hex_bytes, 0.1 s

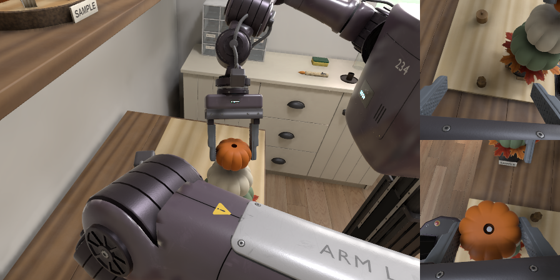R 64 365 378, 5 82 -57, -100 0 -8, 72. L -59 399 249, 5 76 64, 100 0 -8, 110. Camera 649, 3 66 75, 100 -5 0

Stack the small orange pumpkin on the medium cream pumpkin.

7D67FF83480080080072E80080080080080080000F
